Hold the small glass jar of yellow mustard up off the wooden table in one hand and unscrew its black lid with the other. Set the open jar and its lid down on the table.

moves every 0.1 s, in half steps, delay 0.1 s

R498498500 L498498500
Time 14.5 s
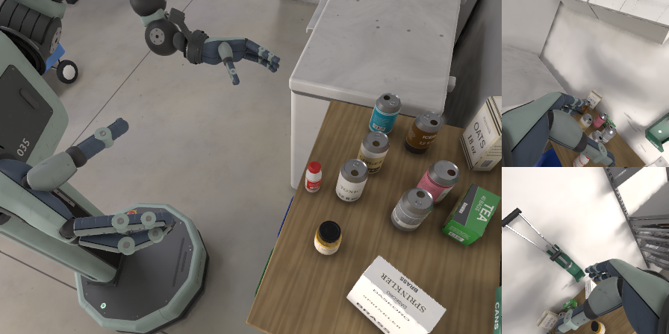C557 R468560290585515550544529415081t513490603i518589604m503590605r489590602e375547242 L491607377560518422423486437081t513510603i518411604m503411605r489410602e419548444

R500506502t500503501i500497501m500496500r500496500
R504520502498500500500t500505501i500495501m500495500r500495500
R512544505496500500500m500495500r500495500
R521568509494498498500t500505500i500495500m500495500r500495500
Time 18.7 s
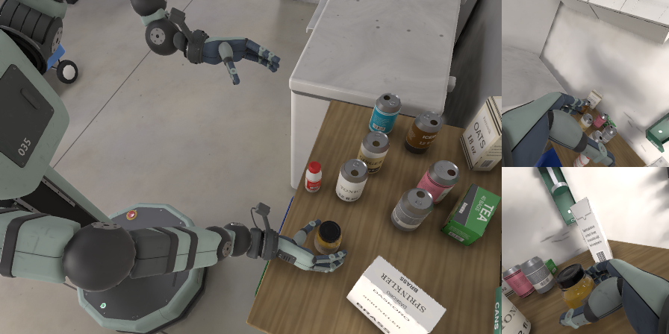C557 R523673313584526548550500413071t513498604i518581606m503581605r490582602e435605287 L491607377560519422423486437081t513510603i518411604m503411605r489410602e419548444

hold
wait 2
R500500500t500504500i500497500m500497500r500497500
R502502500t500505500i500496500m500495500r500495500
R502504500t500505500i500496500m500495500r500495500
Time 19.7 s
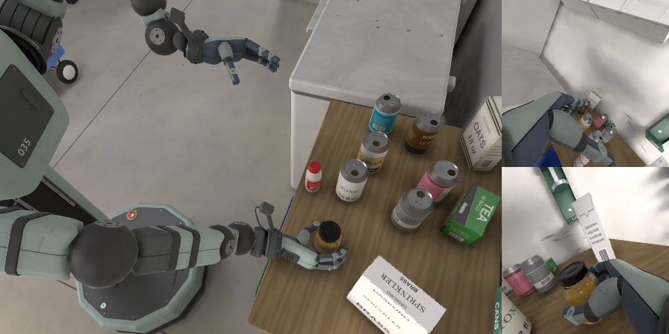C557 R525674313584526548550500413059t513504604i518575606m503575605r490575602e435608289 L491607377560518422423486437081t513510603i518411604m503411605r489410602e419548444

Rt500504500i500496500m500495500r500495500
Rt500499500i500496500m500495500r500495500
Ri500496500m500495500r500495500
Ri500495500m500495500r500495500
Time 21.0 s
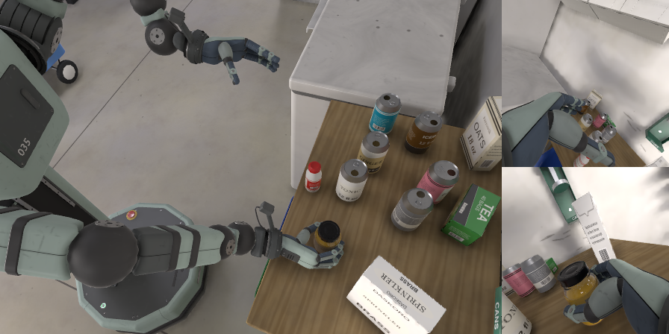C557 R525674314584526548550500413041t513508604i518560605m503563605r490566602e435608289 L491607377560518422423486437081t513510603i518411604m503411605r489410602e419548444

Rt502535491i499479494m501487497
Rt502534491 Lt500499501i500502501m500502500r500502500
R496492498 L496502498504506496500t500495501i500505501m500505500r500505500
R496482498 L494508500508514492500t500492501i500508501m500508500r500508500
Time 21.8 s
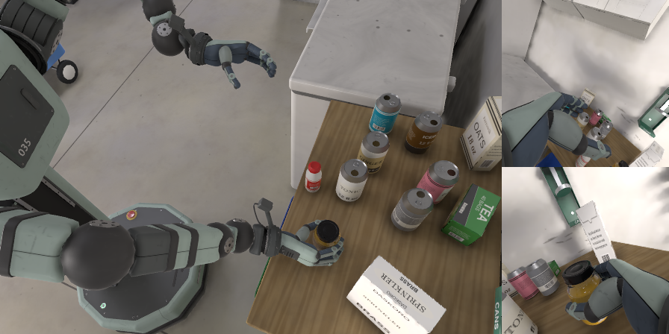C557 R524670314583526549551500414036t513512604i516559605m504561606r489565602e436602287 L490610377551521417416495447070t513502605i518419605m503418605r490417602e419558453

R453478555500460500500 L486520505526548467500t499500500i500502500m500502500
R448488563500454500500 L488518505528550468500t500494500i500503500m500502500
R448494563500454500500 L490518503528550470500t500505499i500498499
R448496565500452500500 L490518501528550470500
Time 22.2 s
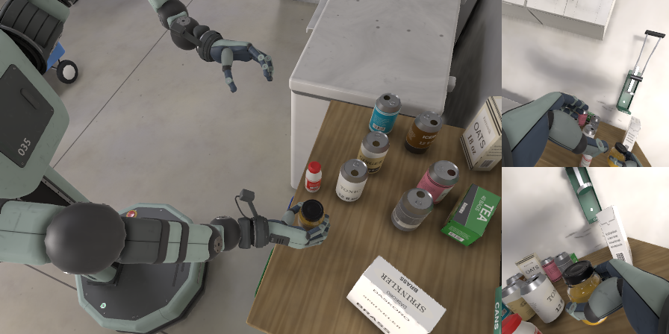C557 R516664326568526569571500429036t513512604i516560605m504561606r489565602e437592291 L487615379524530408405525483061t512496605i518424606m503421605r490421602e419566458

R450496563500452500500 L488518499528550470500
R450496563500452500500 L488514499530550470500
R450496565500450498500 L490514497530550472500
R450496565500450498500 L490514497528550472500
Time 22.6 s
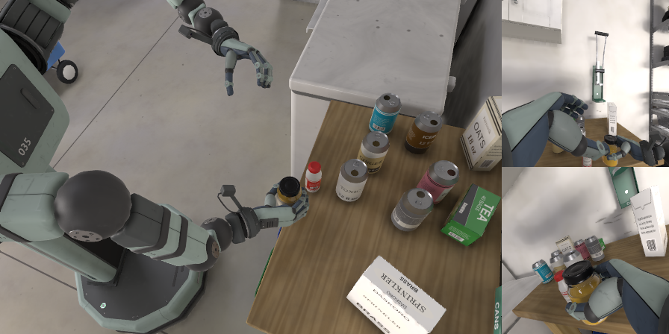C557 R506664339544526586589500454036t513512604i516560605m504561606r489565602e437591300 L485619379502545411412543520065t512499604i518422605m503421605r490421602e422567456

R450494563500452500500 L488514497528550472500
R450496565500452500500 L488512497528550470500
R450496565500452500500t501531492m500488496r501495500e497528510 L486512497528550470500
R450496565500452500500e498530494 L486514497528550472500
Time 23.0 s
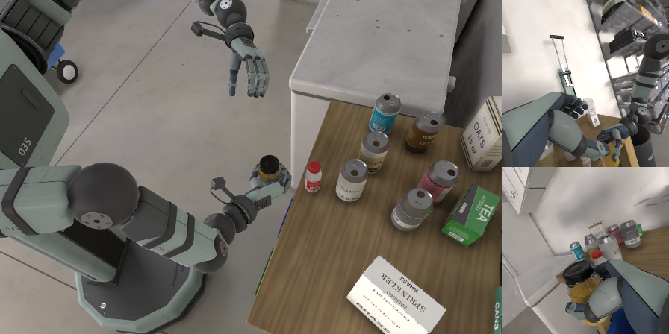C557 R495663354510526596599500490036t513512604i516560605m504561606r489565602e437596306 L483623380483565426438552560065t512499604i518422605m503421605r490421602e428567449

R452494565500452500500e499536488 L486514497528550472500
R450494565500454500500e498538496 L486516497528550470500
R452494563500458500500e496540506 L484516497528548470500
R456496560500462500500 L482518497528548470500
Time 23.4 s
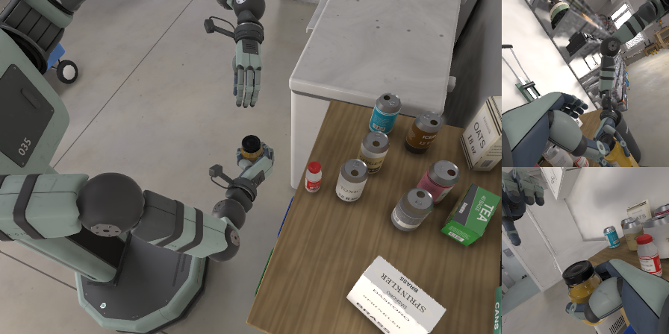C557 R482663371471526592595500530036t512512604i516559605m504561606r490565602e436602305 L480628381476585453483544588065t512499604i518422605m503421605r490421602e434566440

R465494548500470500500 L482516497528550470500
R474494531500480500500 L480520497528550470500
R485496515500490498500 L478522497528548472500
R492496504500496498500 L478522497526544473500
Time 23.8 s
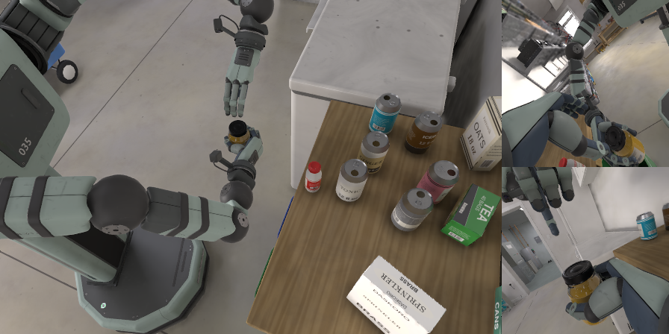C557 R475663381451526583586500551036t512512604i516559605m504561606r490565602e435609309 L477633381485597480526523594065t512499604i518422605m503421605r490421602e437561426

L482520499521536477500
L486514501515524485500
L490508501508514492500
L494502500504506496500
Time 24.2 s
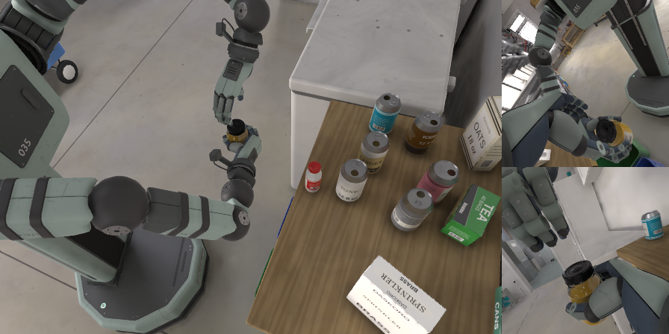C557 R474663382449526582585499553036t512512604i516559605m504561606r490565602e435610309 L475637382498600497551503586065t512499604i518422605m503421605r490421602e437555411

hold
hold
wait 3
R496496500 L494498498
R494496500 L494498496
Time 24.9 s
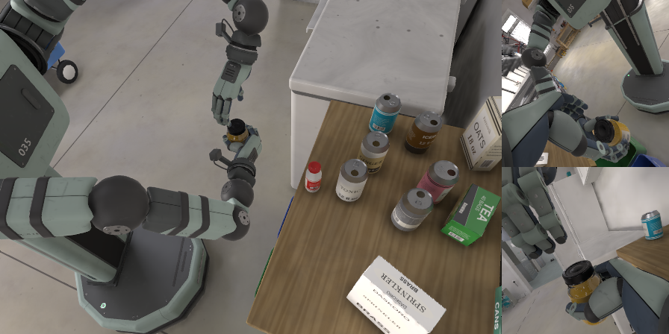C557 R474663382449526582585499553036t512512604i516559605m504561606r490565602e435610309 L474638382500600500555500584065t512499604i518422605m503421605r490421602e437554409

hold
R496496498 L496498498
hold
hold
L498506496500500502500
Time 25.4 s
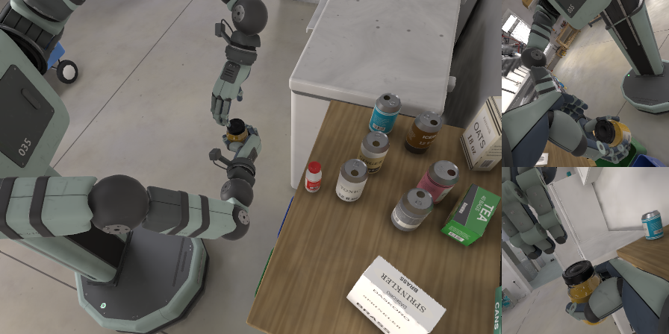C557 R474663382449526582585499553036t512512604i516559605m504561606r490565602e435610309 L474638382500600500555500584065t512499604i518422605m503421605r490421602e437554409

L501518490500500506500
L503536488498500506500
L503550490498500506500
L498546492500500504500
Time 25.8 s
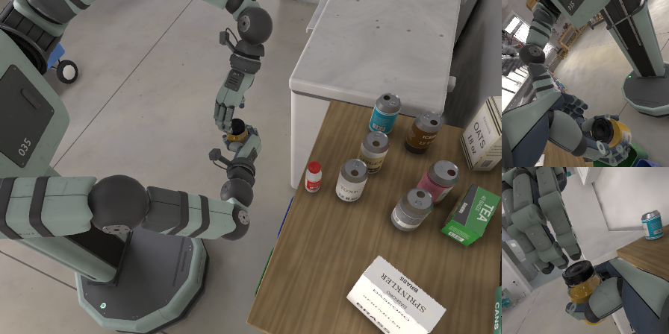C557 R474663382449526582585499553036t512512604i516559605m504561606r490565602e435610309 L474642380497600499555502584065t512499604i518422605m503421605r490421602e439558409

Ri501480494m500487495r500494499 L496528496
R494494498500500500500 L494512498
hold
R496496498
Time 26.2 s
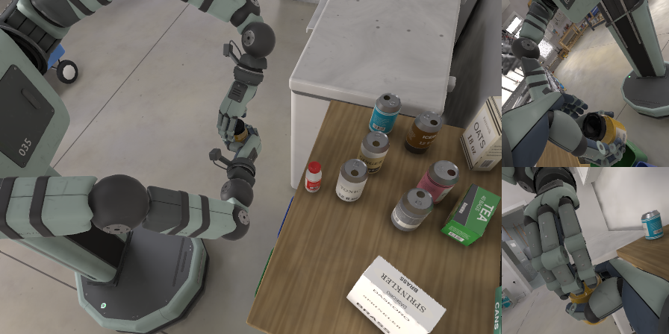C557 R474663382449526582585500552036t512511604i518559605m503561606r490564602e435610309 L474650380495600499555504584065t512499604i518422605m503421605r490421602e442563409

hold
Lt500498500i500502500m500501500r500501500
L496500498t500495500i500505500m500504500r500504500
L496502496t500494500i500506500m500505500r500505500
L496504498t500494500i500506500m500505500r500505500
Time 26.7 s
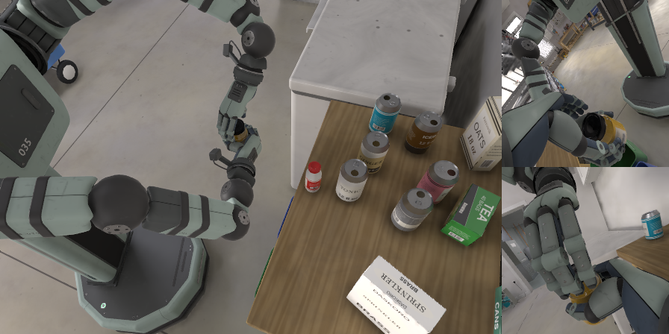C557 R474663382449526582585500553036t512511604i518559605m503561606r490564602e435610309 L474650380495600499555504584061t513498604i518424605m503423605r490422602e442564409

Lt500495500i500506500m500505500r500505500
Lt500495500i500506500m500505500r500505500
L496498498t500495500i500505500m500505500r500505500
Rt503532492i499482494 Lt500499500i500505500m500505500r500505500
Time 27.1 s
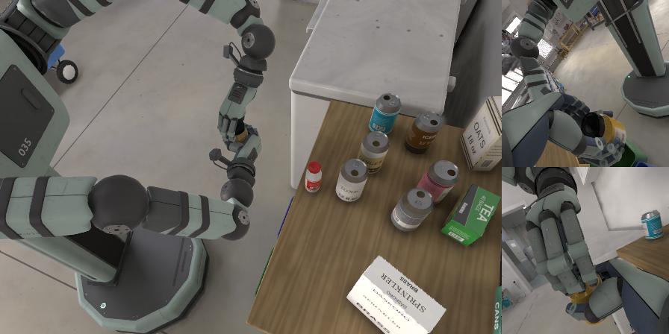C557 R474663382449526582585500553036t512511604i518559605m503561606r490564602e435610309 L474651379495600499555504584049t513492604i518431605m504429605r490428602e442564408

Lt500501500i500505500m500505500r500505500
Li500505500m500505500r500505500
Li500499500m500505500r500505500
Lm500505500r500505500
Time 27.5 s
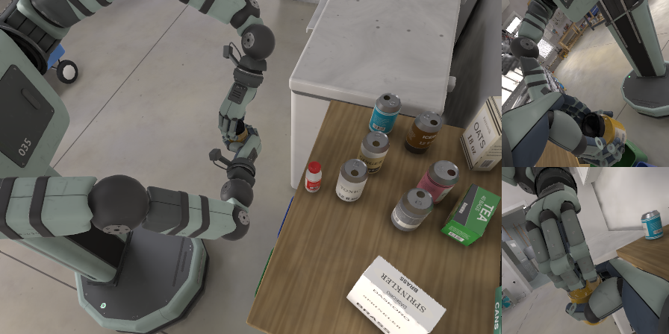C557 R474663382449526582585500552036t512511604i518558605m503561605r489564602e435610309 L474651379495600499555504584043t512492604i518437605m504436605r490435602e442564408

Lm500505500r500505500
Lt501489499i500506499m500502499r500504500
Lt502476496i500513498m500505498
Lt503465491i499519495m500509496
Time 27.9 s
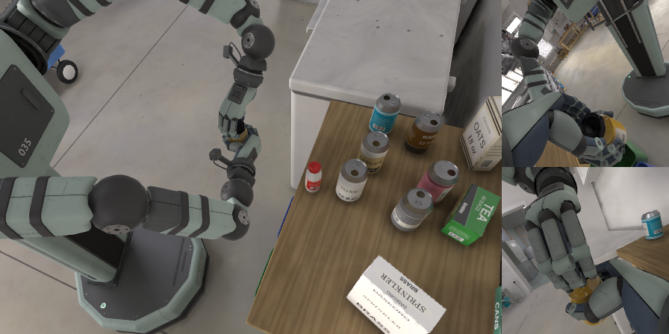C557 R474663382449526582585500553036t512511604i518558605m503561605r489564602e435610309 L474651379495600499555504584041t513491604i518437605m504438606r490441602e442564408

Lt502471493i499515496m500509497
L496498498500496500500t502477496i500513498m500508498
R496496500500504500500 L496498498500484500500
R496496500500508500500 L498498498500470500500
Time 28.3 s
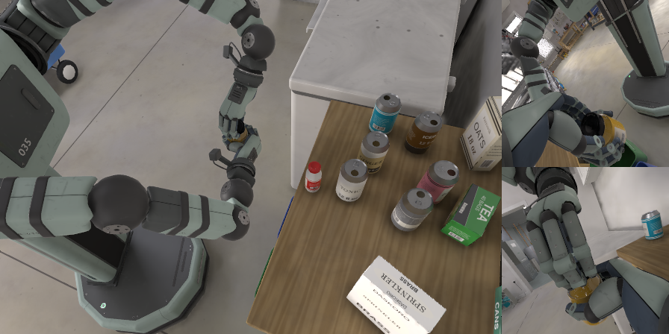C557 R474663382449526582585500553036t512511604i518558605m503561605r489564602e435610309 L474651379495600499554504584038t512489604i517438605m503438605r490442602e442564408

R496496500500514500500 L496498498502452500500t504474494i499514496
R496496500500518500500 L498498498502438500500t507471493i498516496m500510497
R496498498500520498500e504472496 L498496498502428500500t510468491i498517495m500512496r500505499
R496498498498520498500 L500496498502424500500t513468491
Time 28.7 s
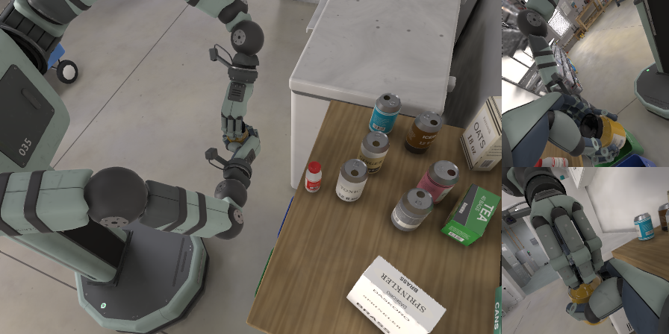C557 R474663382455526586589500546035t512512604i518558605m503561605r489564602e436604310 L474651379495600498529503596038t506488604i519439605m504437606r490442602e439557409

R498498496498522500500t505526493r500493499e507480488 L500498500502422500500t514468491m500514495
R498498496500522500500 L504498502502422500500t517468491r501507498
R498498494500524498500t505523495i499485497r500493498 L504498506504422502500
R501500490500526498500t504518496i499487497r501494498 L502500508504420502500t519469491
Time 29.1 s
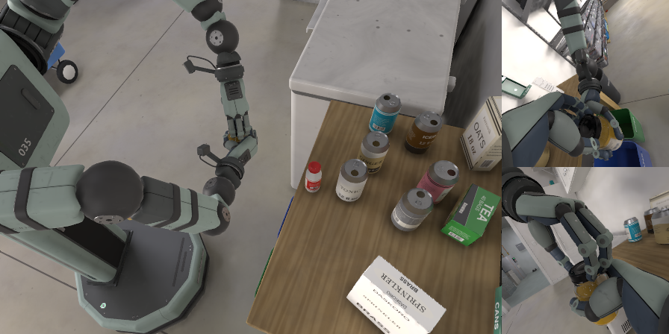C557 R474663383468526591594500533021t513521602i518556603m503553603r489560602e436599309 L475650378496600495469503595036t504486603i519441605m505435606r489440603e433549408

R499498490500526498500 L503500510506418500500
R497498490500526498500t501521494i499482496m500499500r500498500e503492484 L505500514506418500500t506472490i499511497m499519495r501512497
R499496486502526496500e503500476 L505502514506420500500t495486495i499510498m499513498r500505499
R503498486502526496500e501500484 L503502510506422500500i500510497m499511498r500504499
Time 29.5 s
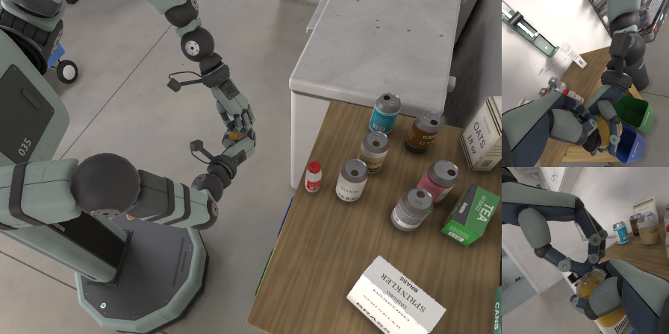C557 R474663384480527594598500520019t514522602i518558604m503550602r490554600e437596309 L475650378496600494427501569000t522462598i517454601m504444603r490441602e427542402

R503498484502526498500t504520494i500482495r500499501 L503500514506422500500t495491496i500512496m499511498e472492428
R503496484502520498500 L501500516506440500500t497491496i500513495e481496455
L499500518506470500500t496494498i499512496m499508498r500503499e495500484
Rt504521494r500497500 Lt496495498i498511496e502502496
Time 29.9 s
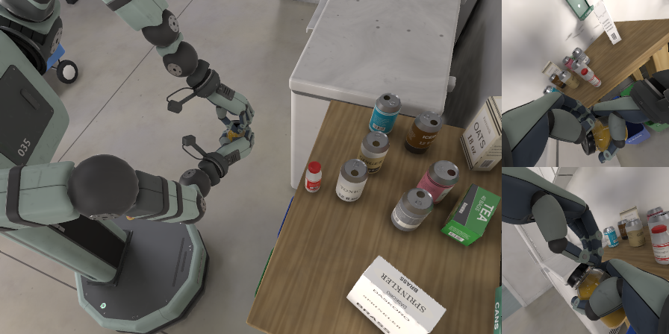C557 R474663385496528596600499505019t511522602i518557604m503551603r490554601e437594309 L475650377499600493402500518000t519459598i518454604m505452604r490442602e422539389

Li498511496m499507498
Lt496500501i499507498m499505499r499501500
L497502518t496508503i501502500m499502500r499500500
R496496498500500500500 L496498498500500500500t496510504i501501501r499499500
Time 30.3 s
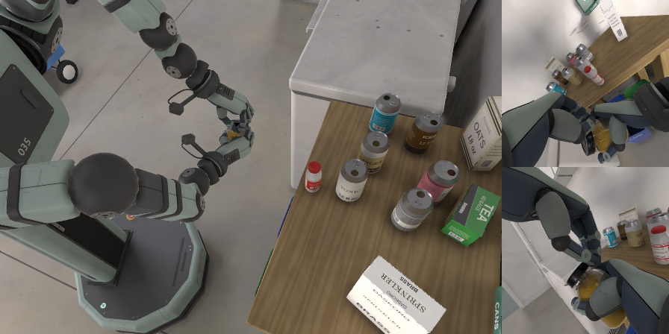C557 R474663385496529596600499504019t510522602i518556604m503551603r490552601e437594309 L476650377499600493401500515000t517461600i517454604m504454605r490443602e421539388

Lt496508502
Lt498504501i500501500
R500498494 Lt499501500m500502500
hold
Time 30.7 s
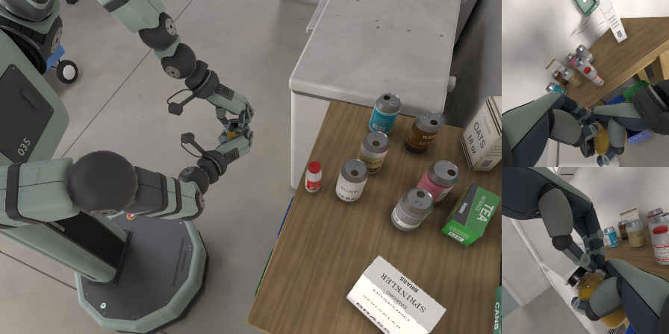C557 R474663386496529595600499505019t510522602i518556604m503551603r490552601e437594309 L475650376499600492401501515003t513470603i518455605m504454605r489442602e421539388

Lt500492499i500504498m500504499
Lt501491498i500505498
Lt501492498m500504498r500501500
Lt501494498
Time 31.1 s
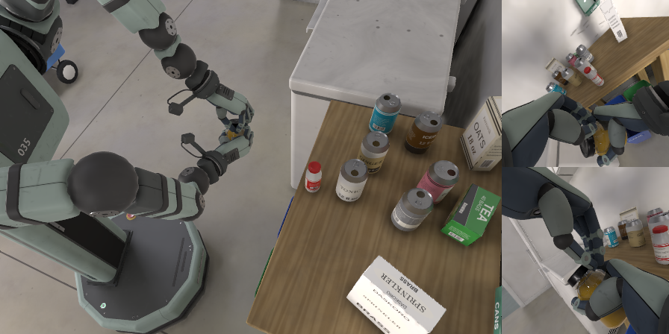C557 R474663386496529596600499505019t510522602i519556604m503551603r490552601e437594309 L476650376499600492401501515000t513467603i518458604m504455605r489442602e421539388

L498496500t500504501i500495501m499495500r500496501
L496490498t500521503i501479502m499484501r500487501
L496478494t500532502i501472501m499469500r500482500
L498470494t500528501i499474500r500485500
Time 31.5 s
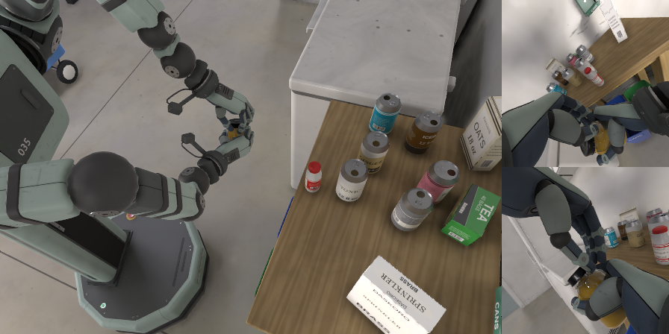C557 R474663386496529596600499504019t511522602i519556604m503551603r490552601e437594309 L475649376499600492401500515008t513471604i518450606m504449606r489437603e421538388

R496496498504500498500 L498464494i499483499m500484499
R498496500508500498500 L498462498500502500500i499492499
R498496502514500499500 L498472502500512500500
R498496502520500497500 L498488506502524498500
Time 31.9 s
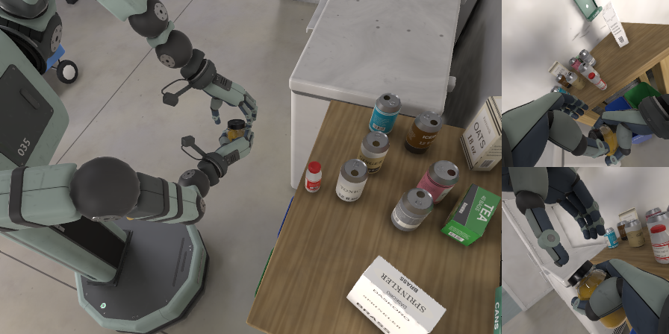C557 R474663385497524597600498504019t511522602i519556604m503551603r490552601e437596309 L475641375499600493401501517062t513498605i518423605m503423605r489422603e415534389

R498496504526500496500 L498494508504534498500
R498494506530500496500 L497492510504542498500
R496490506534500496500 L497490512502546498500
R496490504534500494500 L495490512502546498500
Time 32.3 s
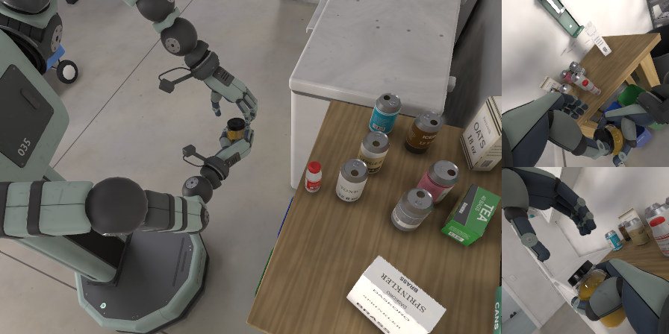C557 R474662386497507600600495503019t510522602i519556604m503551603r490552601e435608308 L475640377499600495408501539063t513499605i518423605m503423605r489422603e417533397

R496490504534500494500e468586496 L495490510504546498500
R496490504532500496500e464586498 L495490510504548498500
R498492500528500496500e460576504 L497490510504548498500
R496490500522500497500e463562510 L497492510504544498500
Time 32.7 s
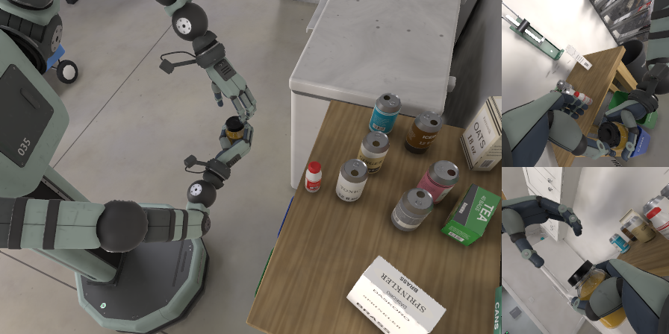C557 R474659387497479598600490501019t510522602i519556604m503551603r490552601e429626308 L475637380499600499431500572063t513499605i518423605m503423605r489422603e419534407

R496492500516500499500e471544508 L496494508502536500500
R498496498510500499500e479528511 L496494506502528500500
hold
R496496500 L498496498500504500500
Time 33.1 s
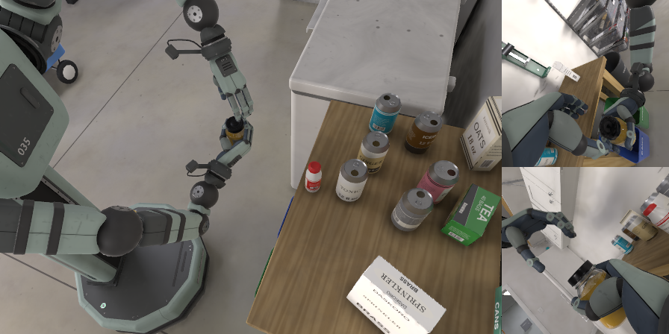C557 R474658387496468595599489500019t510522602i519556604m503551603r490552601e422636309 L475636382500600501450499587063t513499605i518423605m503423605r489422603e421536411

hold
hold
R498496498496500500500 L496506496
R498496498492500500500 L496516494
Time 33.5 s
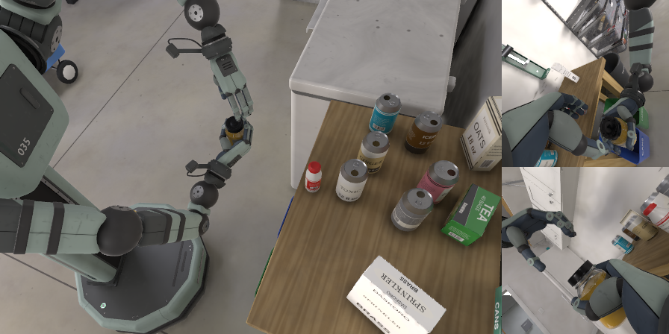C557 R474658387496468595599489500019t510522602i519556604m503551603r490552601e422637310 L475636382500600500451499587063t513499605i518423605m503423605r489422603e421536412

R498498496490500499500 L495532490
R498498496490500499500 L495544488500502498500
R498498496492500500500 L497548490
R496498496494500500500 L498540494
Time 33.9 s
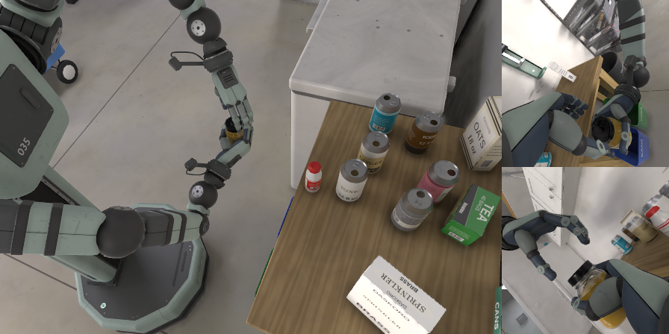C557 R474659387496475597599489501019t510522602i519556604m503551603r490552601e425632307 L475644380500600500452500587063t513499605i518423605m503423605r489422603e425539411

L496528498
L496514498
L496504498
hold
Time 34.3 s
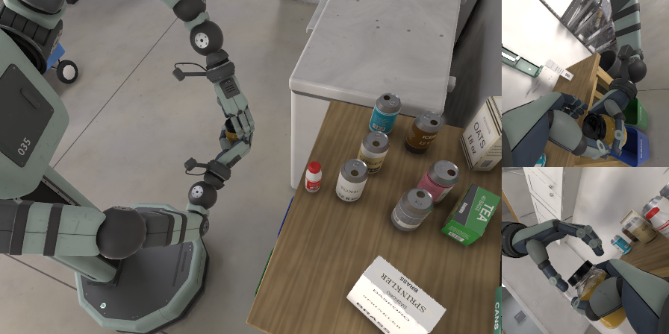C557 R474659387496477597599489501019t510522602i519556604m503551603r490552601e426631306 L475650380500600500451500587063t513499605i518423605m503423605r489422603e429544410

hold
L496500500t500497500i500504500m500503500r500502500
L494502502t500496500i500506500m500505500r500504500
L494502502t500496500i500506500m500505500
L494502502t500496500i500505500m500505500r500504500
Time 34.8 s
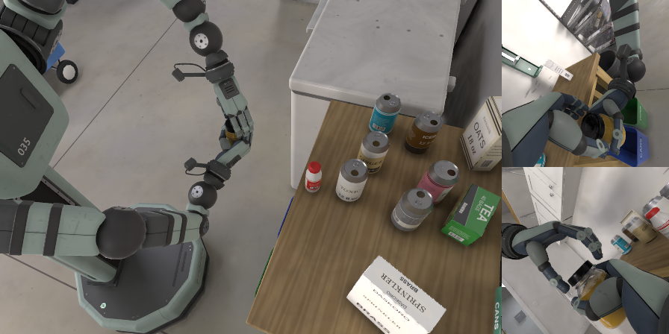C557 R474659387496477597599489501019t510522602i519556604m503551603r490552601e426631306 L474650380500600500452500587057t513496605i518427605m503427605r489425603e429544410

Lt500496500i500505500m500505500r500504500
Lt500496500i500505500m500505500r500504500
Lt500496500i500505500m500505500r500505500
Lt499496500i500505500m500505500r500505500
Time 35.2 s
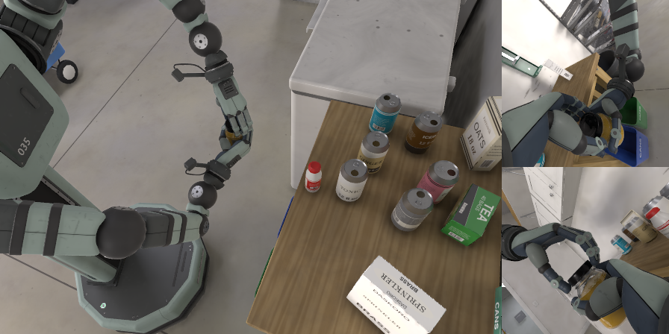C557 R474659387496477597599489501019t510522602i519556604m503551603r490552601e426631306 L474651381500600500452500587047t513492605i518433605m503432605r489429603e430544411

Lt499496500i500505500m500505500r500505500
Lt500496500i500500501m500503500r500505500
Lt500493499i500503499m500502499r500507500
Lt501480497i500511498m500505498
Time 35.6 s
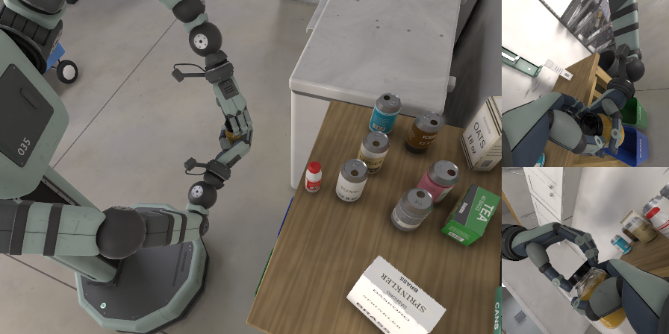C557 R474659387496477597599489501019t510522602i519556604m503551603r490552601e426631306 L474651381500600500451500587041t513489605i518436606m503436606r489436603e430544411

Lt502469491i499518495m501509497
Lt503467490i499519495m501511497
R498498500500502500500 L498498498500498500500t503467489i499521494m501513496r500502500
R498498500500508500500 L498498498500490500500r500503500
R498496500500514500500 L498498498500480500500
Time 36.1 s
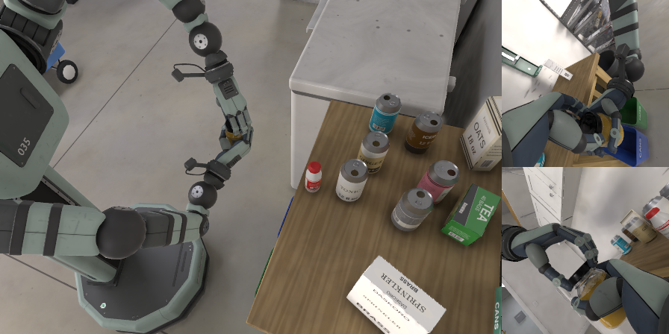C557 R474659387497476597599489501019t511522602i519556604m503551603r490552601e426631306 L474651381500600500451500587037t513486604i517437605m503436605r489441603e430544411

R498496500500518500500 L498496498500472500500r501506498
R498496500500522500500 L498496498500466498500
R498496498500524500500t503521494i499485496 L500498498500464498500t509466490i499518495
R500498498500526498500e488518503 L502498500500464498500t513465489r500506498
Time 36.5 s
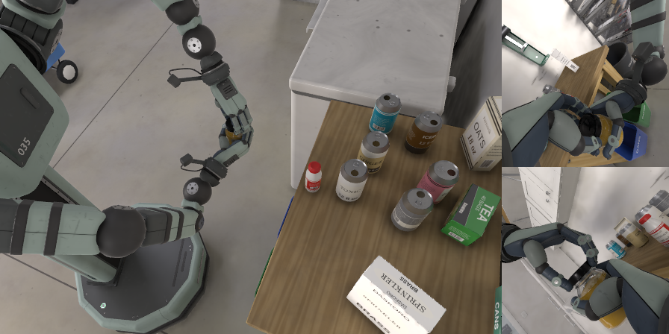C557 R475659387508476597599489489019t511522602i518556604m503551603r490552601e426631307 L474651380500600500436500577037t506487604i518440605m505436605r490441603e428542409

R500498498500526498500 L502498502500464500500t517465489i498515496
R500498496500524500500e484524501 L504498502500466498500t521464489m498513497
R498496496500518500500 L504496502502476498500t523464489r500506498
Lt524464488m498514496
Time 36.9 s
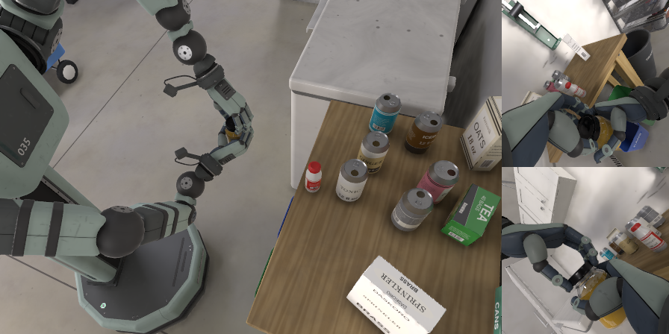C557 R476659387521477595596489476019t511522602i518556604m503551603r490552601e424635308 L474651380499600499422500562035t500487603i520442605m506436605r489440602e426540404

hold
Lt507465488i498520493m500512496r500501500
R498500500500502500500t501516496i499489498 Lt499468489m500510497r501501500
Rt500505499i499496499 Lt497469490i500522493
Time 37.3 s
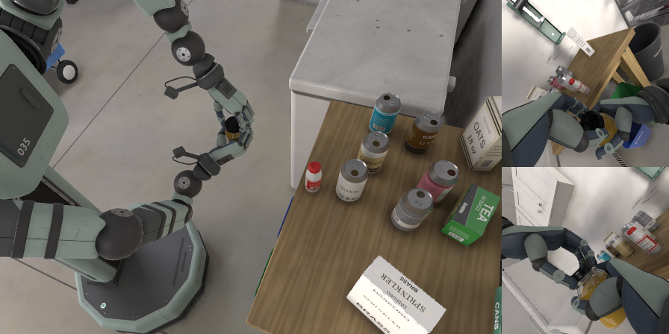C557 R476659387526477594595489471019t511522602i519556604m503551603r490552601e423636308 L475651381500600500417500556035t523485604i517437606m503438605r489445601e426540403

R498498500t499500500i500500499r500501500 Lt496468490r500502500
Rt500501500i500501500m500501500
Rt500501500m500502500r500502500 Lt495468490r500502500
Rt501501499i500501500m500502500r500502500
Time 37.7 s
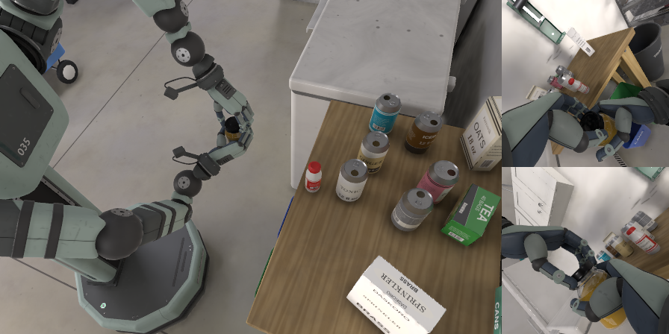C557 R476659387527476593595489470023t510519603i519557603m503551603r490553601e423636308 L474651380500600500417500556035t521486604i517437605m502438605r489446601e426540403

Rt501499500i500502500m500504500r500503500 Lt495467489m502510497
Rt501494501i500508501m500510501r500509500
Rt502488502i499514502m500515502r500514501
Rt502483501i499518501m500516502r500517501 Lt496467489i500521494
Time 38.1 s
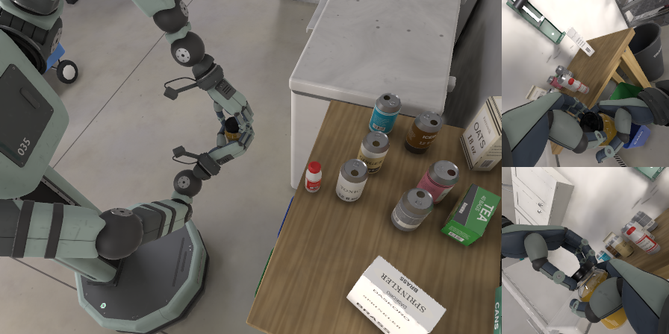C557 R476659387527477593595489470029t511517603i519561604m503557603r490557601e423636308 L474651380500600500417500556036t518486604i517438605m502438605r490445602e426540403

Rt501486501i499514500m500515501r500514501
Rt500489501i500510500m500513501r500513500
Rt500495500m500509500r500509499 Lt498467489r501505498
Ri500501500
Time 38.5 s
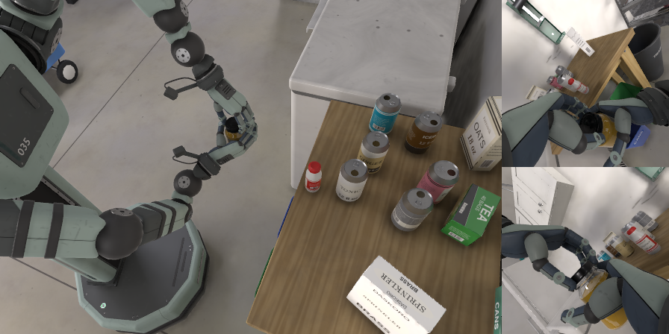C557 R476659387527477594595489470067t512499605i518580605m503576605r489576603e423636308 L474651380500600500417500556037t515486604i518438605m503437605r489444602e426540403

hold
Rr500501500
hold
hold
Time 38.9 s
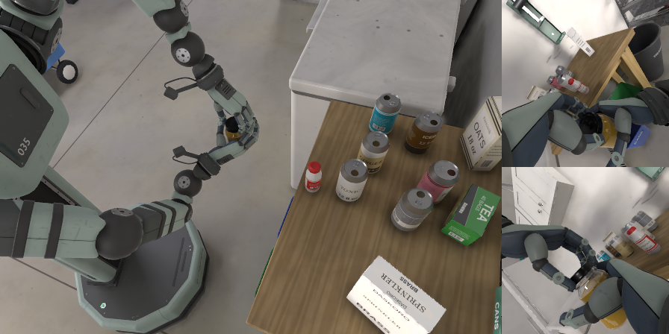C557 R476659387527477594595489470071t512498604i518581605m503581605r489582602e423636308 L474651380500600500417500556037t513487604i518438605m503437605r490443602e426540403

R498498498498498500500 L496496500500506500500
R496498496494496502500 L496496500500516500500
R496500492490492503500 L496498500500530500500
R497500490484490505500 L498498500498542500500
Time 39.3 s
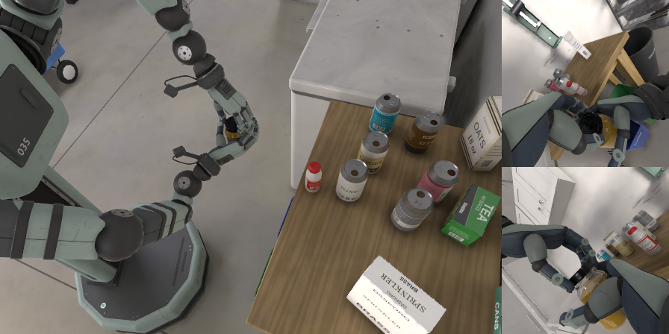C557 R475659387525480595596489473071t512498604i518581605m503581605r489582602e424634307 L474651380500600500422500563037t513487604i518438605m503437605r490443602e426540404

R497502488478486507500 L498496500498552500500
R497502486476482507500 L496496500500562500500
R497502484473480508500 L496496500500568502500
R497502484471480508500 L496496500500572502500
